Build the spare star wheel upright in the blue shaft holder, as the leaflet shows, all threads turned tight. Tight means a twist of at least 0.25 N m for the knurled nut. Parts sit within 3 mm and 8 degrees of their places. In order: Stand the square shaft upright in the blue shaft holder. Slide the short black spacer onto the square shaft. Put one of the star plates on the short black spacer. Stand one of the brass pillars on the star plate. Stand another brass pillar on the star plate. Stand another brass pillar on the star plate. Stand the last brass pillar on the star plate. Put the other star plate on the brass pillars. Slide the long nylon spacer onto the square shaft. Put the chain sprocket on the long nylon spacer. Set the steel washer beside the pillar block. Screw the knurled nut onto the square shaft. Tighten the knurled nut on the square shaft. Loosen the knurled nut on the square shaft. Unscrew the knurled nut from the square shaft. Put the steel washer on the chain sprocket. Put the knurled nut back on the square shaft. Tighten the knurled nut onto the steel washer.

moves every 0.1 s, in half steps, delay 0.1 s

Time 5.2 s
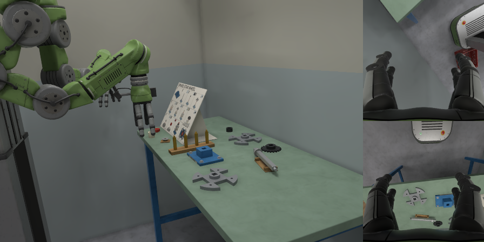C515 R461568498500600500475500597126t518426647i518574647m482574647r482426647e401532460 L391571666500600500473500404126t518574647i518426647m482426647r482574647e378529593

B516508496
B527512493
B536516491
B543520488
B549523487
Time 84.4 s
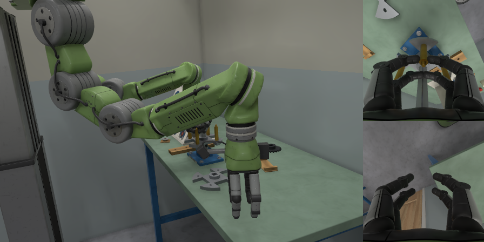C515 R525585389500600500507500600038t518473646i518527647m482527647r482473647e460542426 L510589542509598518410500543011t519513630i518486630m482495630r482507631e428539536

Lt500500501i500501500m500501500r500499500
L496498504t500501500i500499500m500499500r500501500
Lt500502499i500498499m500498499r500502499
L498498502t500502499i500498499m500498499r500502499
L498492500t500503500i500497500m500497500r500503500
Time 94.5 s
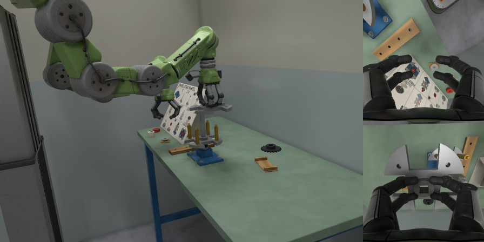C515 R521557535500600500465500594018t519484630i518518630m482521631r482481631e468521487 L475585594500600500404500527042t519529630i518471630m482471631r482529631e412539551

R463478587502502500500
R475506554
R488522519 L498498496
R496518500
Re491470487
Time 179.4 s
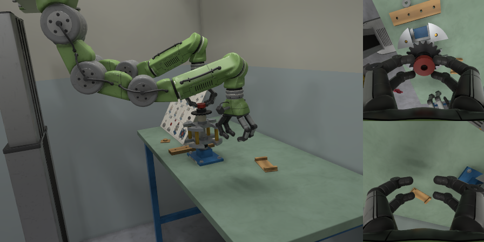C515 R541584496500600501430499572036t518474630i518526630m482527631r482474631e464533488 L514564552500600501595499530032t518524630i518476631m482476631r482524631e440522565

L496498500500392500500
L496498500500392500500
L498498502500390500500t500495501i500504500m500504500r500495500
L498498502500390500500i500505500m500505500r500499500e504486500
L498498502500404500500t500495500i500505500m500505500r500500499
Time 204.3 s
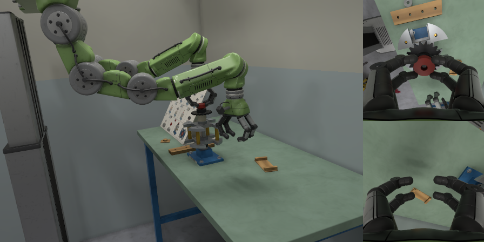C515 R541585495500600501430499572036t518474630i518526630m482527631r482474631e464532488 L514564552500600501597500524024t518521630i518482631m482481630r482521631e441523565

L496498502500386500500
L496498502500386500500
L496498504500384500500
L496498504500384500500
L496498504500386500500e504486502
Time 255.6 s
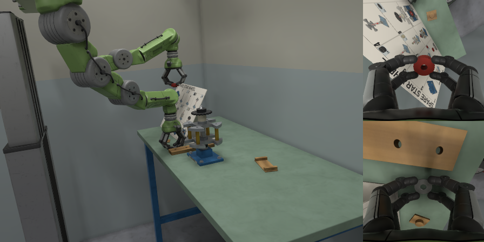C515 R480623593500600500413500451016t518483630i518515631m482515631r482484631e440540529 L486552649500600500404500527024t518521630i518481630m482482630r482520630e424510607

R498444494
R505412490
R512392481500502500500
R523380468500506500500
R532376456500508500500
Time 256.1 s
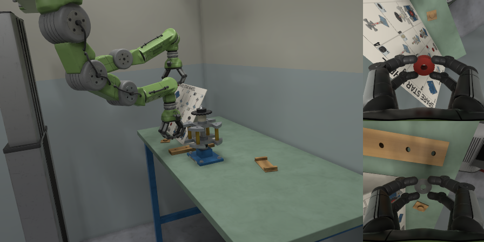C515 R481603590501600501412501452017t518483630i518515631m482515631r482484631e438538523 L486552649500600500404500527024t518521630i518481630m482482630r482520630e424510607

R542380449498508502500
R551386444498508502500
R557392436498508502500
R562402429498508502500
R569410421498510500500
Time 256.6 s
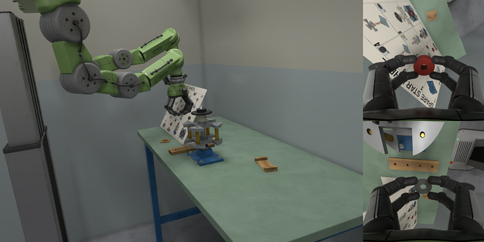C515 R493575577500600502409501458017t518483630i518515631m482515631r482484631e443530519 L486553649500600500404500527024t518521630i518481630m482482630r482520630e424510607

R573424414498508500500
R572446410498506502500
R565468415498506502500
R543498441498504500500
R518518471
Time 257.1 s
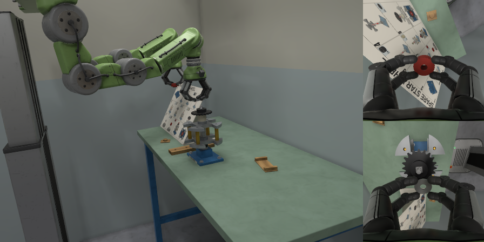C515 R513559553500600501406500465017t518483630i518515631m482515631r482484631e452519511 L486552649500600500404500527024t518521630i518481630m482482630r482520630e424510607

R503518488
hold
hold
hold
R498498498
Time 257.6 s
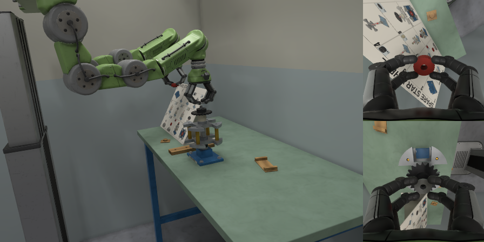C515 R515562551500600500406500465017t518483630i518515631m482515631r482484631e452521510 L486552649500600500404500527024t518521630i518481630m482482630r482520630e424510607

hold
hold
R498500500
R498504502
R498508502
R498510500
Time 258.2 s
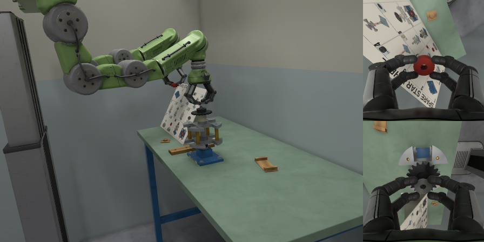C515 R515563552500600500406500465017t518483630i518515631m482515631r482484631e453522510 L486552649500600500404500527024t518521630i518481630m482482630r482520630e424510607

R498508498
R498508496
R496510496
R496510498
R498508498
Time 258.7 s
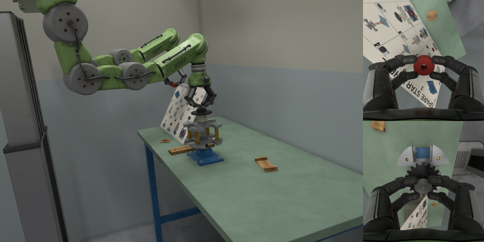C515 R515566552500600500406500465017t518483630i518515631m482515631r482484631e452524510 L486552649500600500404500527024t518521630i518481630m482482630r482520630e424510607

R498508498
R498506498
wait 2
Rt500502499i500494497m500495497r500506497
Rt500501500i500498499m500498499r500502499
Rt500499500i500501500m500501500r500499500
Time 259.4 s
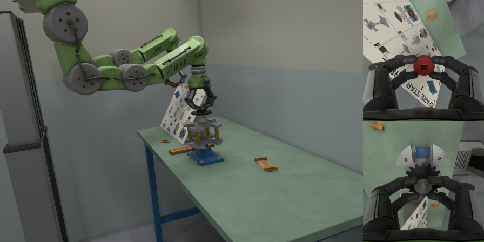C515 R515567552500600500406500465017t518483630i518515631m482515631r482484631e452524510 L486552649500600500404500527024t518521630i518481630m482482630r482520630e424510607

Rt500498500i500502500m500502500
Rt500497500i500503500m500503500r500498500
Rt500497500i500503500m500503500r500497500
Rt500495500i500506500m500507500r500492500
Rt500492501i500509500m500509500r500490500
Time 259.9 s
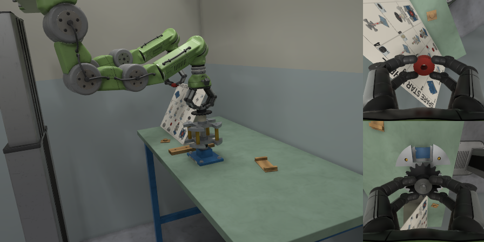C515 R515567552500600500406500465024t518478630i518519631m482519631r482481631e452524510 L486552649500600500404500527024t518521630i518481630m482482630r482520630e424510607

Rt500494501
Rt500497500
hold
hold
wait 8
R498478496 L504496472500490500500
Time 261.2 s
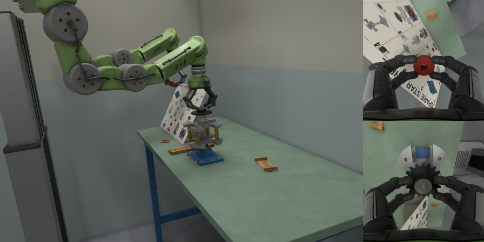C515 R515567552500600500406500465038t518473631i518527631m482527631r482473631e452524510 L486552649500600500404500527024t518521630i518481630m482482630r482520630e424510607

R499456492 L513496445500480500500
R506458476500504500500 L523494414500464500500
R516474455500510500500 L531492388500448500500
R532496424500518500500 L534492374500434500500
R544514401500528500500 L537492371500424500500e510484449
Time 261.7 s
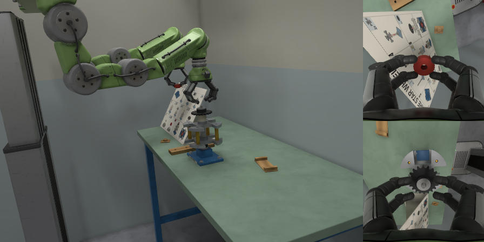C515 R517560546500600500405500470038t518473631i518527631m482527631r482473631e454520507 L493552628500600500400500494024t518521630i518481630m482482630r482520630e424507595

R551524390500536500500e522510458 L536492375500420502500e518492453
R551528388500540500500e512502477 L534492378498420500500e522498456
R551526388500540500500 L532492384498420500500e522496458
R549524390500540500500e518504477 L529492386498418500500e524492458
R547522393498538498500e516496479 L530492384498416500500e526490456
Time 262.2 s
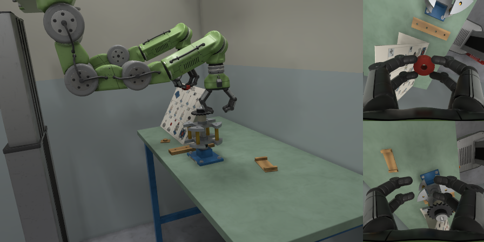C515 R532567515499600501400499505038t518473631i518527631m482527631r482473631e460522495 L503550595499600500432500427024t518521630i518481630m482482630r482520630e429505582

R542520403498532498500e514492481 L530492382498418498500e530492454
R530516424500522500500 L530494378500420498500e534492451
R518508451500512500500e515496487 L530492378500424500500e536488449
R506502478 L527496390498436500500e536488453
L521500411498452498500
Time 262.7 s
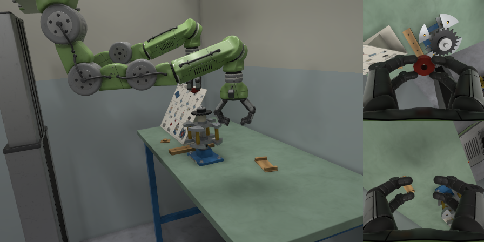C515 R541571495499600501404499527038t518473631i518527631m482527631r482473631e465520488 L512549562499600500499500400024t518521630i518481630m482482630r482520630e437502569

R496498504 L510512447498472498500
L502522480498488498500
L498516498m500509495r500491496
hold
L498498502
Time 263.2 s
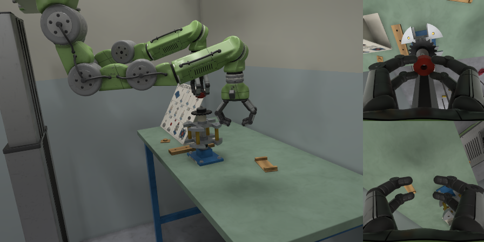C515 R541571495500600500404500527038t518473631i518527631m482527631r482473631e465520488 L515553551500600500517500402024t518521630i518481630m482482630r482520630e439503565

hold
hold
hold
hold
hold
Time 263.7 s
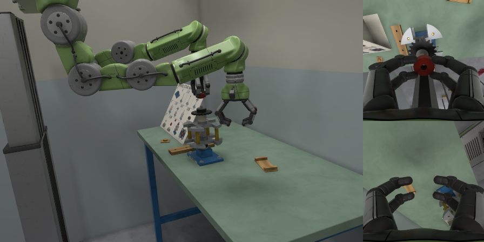C515 R541571495500600500404500527038t518473631i518527631m482527631r482473631e465520488 L515553551500600499517499401024t518521630i518481630m482482630r482520630e439503565

hold
R496498502 L496498504
R496498506 L496498506
hold
L496496504
hold
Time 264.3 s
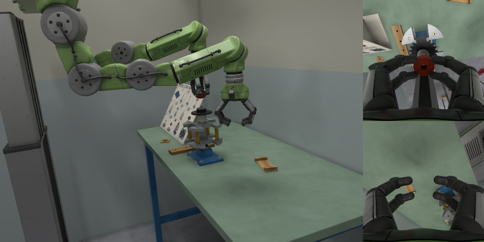C515 R541571496500600500404500526038t518473631i518527631m482527631r482473631e464520488 L515553552500600499517499401024t518521630i518481630m482482630r482520630e439503566

L496498502
L496502502
L496514502
L498526504
L498530504
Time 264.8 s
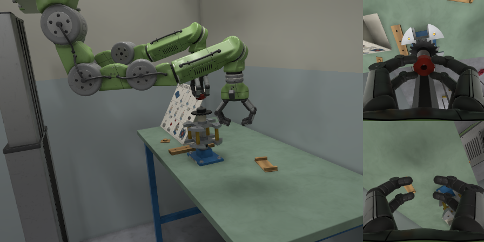C515 R541571496500600500404500527038t518473631i518527631m482527631r482473631e464520488 L515556552500600499517499401024t518521630i518481630m482482630r482520630e439505566

L496526502500500498500
L496512502
hold
hold
hold
L496500502
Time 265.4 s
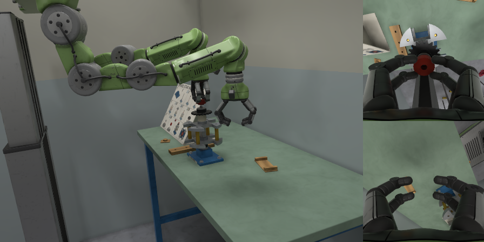C515 R541571496500600500404500527038t518473631i518527631m482527631r482473631e464520488 L515560552501600499517499401024t518521630i518481630m482482630r482520630e438507566

L496506502
L496508502
L496508502
L496506500
hold
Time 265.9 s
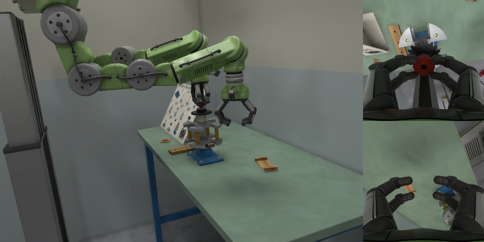C515 R541571496500600500404500527038t518473631i518527631m482527631r482473631e464520488 L515562552501600499517499401024t518521630i518481630m482482630r482521630e438508566

hold
L498502502500508500500
L498502502500550500500
L498502502500594500500
L498502502500614500500
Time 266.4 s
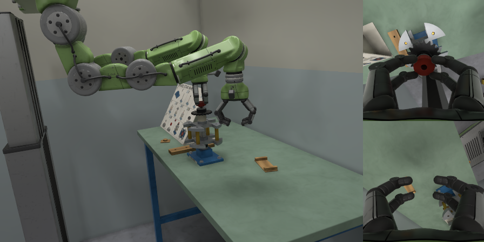C515 R541571496500600500404500527038t518473631i518527631m482527631r482473631e465520488 L515562552501600499481499402024t518521630i518481630m482482630r482521630e439510566

L498502502500618500500
L498502502500620500500
L498502502500618500500
L498502502500618500500
L496502502500620500500
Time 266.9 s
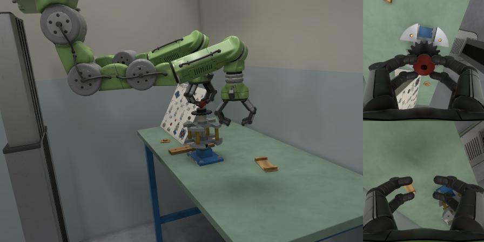C515 R541571496500600500404500527038t518473631i518527631m482527631r482473631e465520488 L515562552500600499404500473024t518521630i518481630m482482630r482521630e440514566

L496502500500620500500
L496502500500618500500
L496502502500618500500
L496502502500618500500
L496502502500618500500
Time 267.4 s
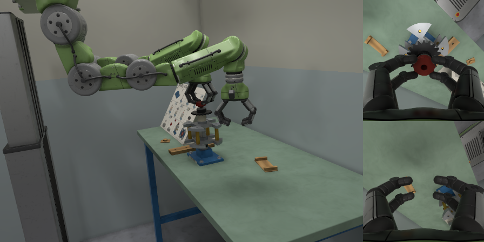C515 R541571496500600500404500527038t518473631i518527631m482527631r482473631e465520488 L515562552499600500434500575024t518521630i518481630m482482630r482520630e441518565

L496502502500618500500
L494502502500620500500
L494502502500620500500
L496502502500618500500
L494502503500618500500
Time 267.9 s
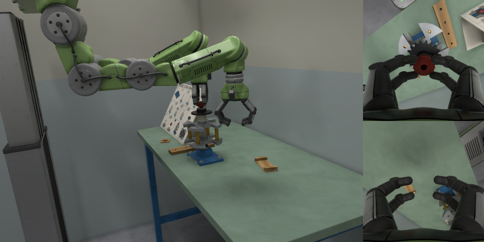C515 R541571496500600500404500527038t518473631i518527631m482527631r482473631e465520488 L515562552500600500538500592024t518521630i518481630m482482630r482520630e442522565

L494502503500618500500e502508500
L496502504500618500500
Re504500500 L496502504500618500500e500502500
L496504504500618500500
L496504504500618500500
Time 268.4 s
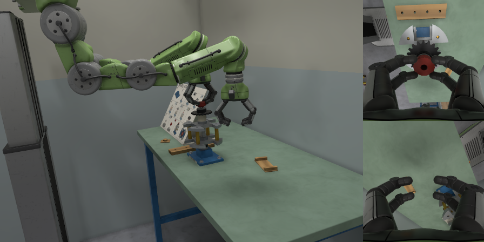C515 R541571496500600500404500527038t518473631i518527631m482527631r482473631e465520488 L515562552500600500599500517024t518521630i518481630m482482630r482520630e442523565

L496504504500618500500t500495498i500507497m500507497r500493498
L498504504500618500500t500498499i500503499m500503499r500497499
L498504504500610500500t500501500i500499500m500499500r500501500
L496504504500568500500t500502500
L496504504500524500500t500503500i500498500m500498500r500502500
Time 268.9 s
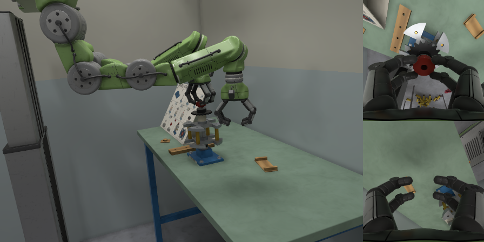C515 R541571496500600500404500527038t518473631i518527631m482527631r482473631e465520488 L515563552501600500562500422026t519522630i518480630m482481630r482521630e442526565

Lt500503500i500497500m500497500r500503500
Lm500497500
L496496502500490500500
L496496500500450500500
L496498500500406500500
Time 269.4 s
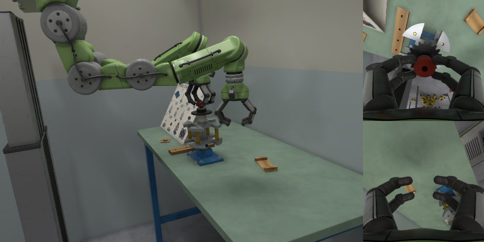C515 R541571496500600500404500527038t518473631i518527631m482527631r482473631e464520488 L515563552500600500573500431032t519525630i518477630m482478630r482524631e442526565

L496498500500386500500
L496498500500384500500t500499500i500499500m500499500
L496496500500384498500t500499501
L496498500500384500500
L498498500500382500500
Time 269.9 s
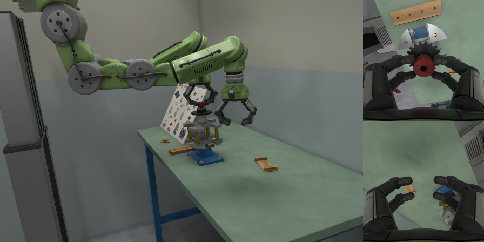C515 R541571496500600500404500527038t518473631i518527631m482527631r482473631e465520488 L515563552500600501597499523032t519524630i518477630m482477630r482524631e441523565

L498498502500382500500
L498498502500382500500m500499500
L498498502500384500500
L496500500500384500500
L496498502500384500500
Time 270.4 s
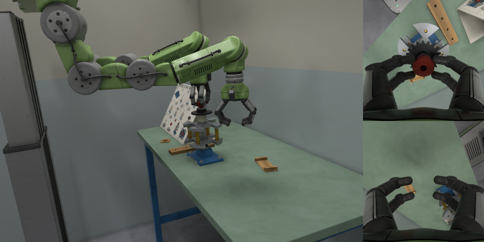C515 R541571496500600500404500527038t518473631i518527631m482527631r482473631e465520488 L515563552499600500511500599032t519524631i518477630m482476630r482524631e440515565

L498498502500382500500
L498498502500382500500
L498498502500384500500e502484502
L498498504500384498500
L498498504500384498500e504490502
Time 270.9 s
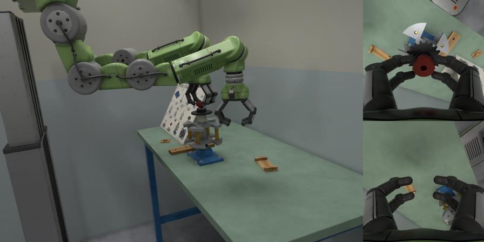C515 R541571496500600500404500527038t518473631i518527631m482527631r482473631e465520488 L515563552500600500416500554032t519524631i518477630m482476630r482524631e439510565

L496498504500382500500
L496498502500382500500e502492502
L496498502500384500500e500500502
L496498502500384500500e500502502
L498498502500382500500e500498502
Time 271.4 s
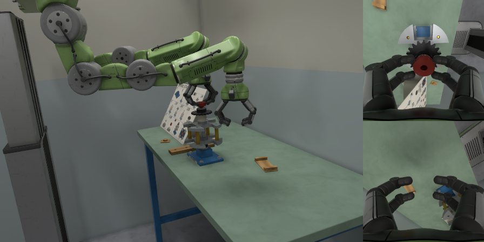C515 R541571496500600500404500527038t518473631i518527631m482527631r482473631e465520488 L515563552500600500414499448032t519524631i518477630m482476630r482524631e439508566

L496500502500382500500e500502502
L496498502500382498500t500497500i500502500m500502500r500497500e500502502
L496498502500384498500t500495500i500505500m500505500r500495500e500502500
L496498502500392500500t500495500
L496498502500432500500t500501500i500505500m500505500r500501500
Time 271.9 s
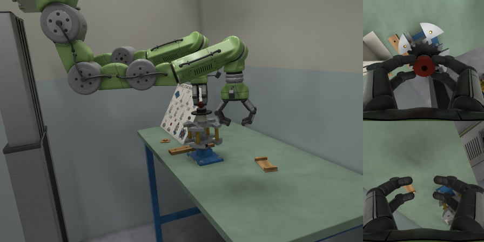C515 R541571496500600500404500527038t518473631i518527631m482527631r482473631e465520488 L515563552500600499497499400026t519522631i518479630m482479630r482522631e438509566

L496498504500476500500i500499500m500505500r500502500
Lt500501499i500500501m500500501r500499500
L496498502t500497499i500503499m500502499r500494498
Lt500494497i500508496m500505497r500490496
Lt500496498i500506497m500505497r500493497
Lt500496498i500507497m500506497r500492497
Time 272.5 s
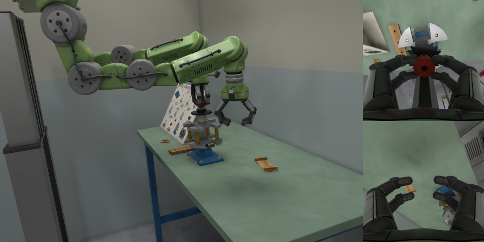C515 R541571496500600500404500527038t518473631i518527631m482527631r482473631e465520488 L515563552500600500517500402024t519522630i518481630m482482630r482521631e438507566

hold
L498498502500508500500
L498498502500550500500t500495498i500508496r500491496
L498498502500594500500m500507496
L498498502500614500500i500509496m500508496r500490496
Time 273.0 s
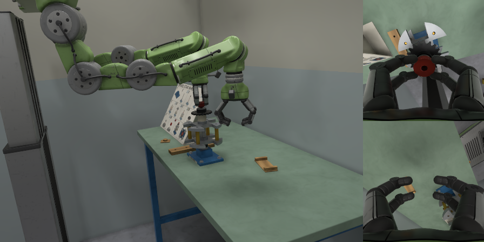C515 R541571496500600500404500527038t518473631i518527631m482527631r482473631e464520488 L515563552500600500491500400024t519521630i518481630m482482630r482521631e438508566

L498498502500616500500t500494497i500510495m500509495r500489495
L498498502498618500500
L498498502498618500500
L496498502500618500500
L496498500500618500500
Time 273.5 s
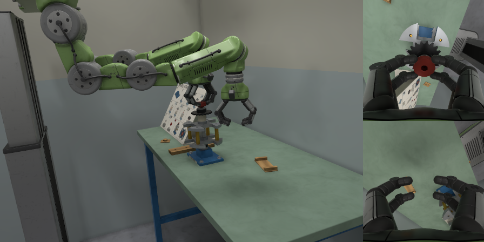C515 R541571496500600500404500527038t518473631i518527631m482527631r482473631e464520488 L515563552500600499407499464024t519521630i518481630m482482630r482521631e439512566

L496498500500616500500
L496498502500616500500
L496498502500618500500
L496498502500618500500
L494498502500618500500
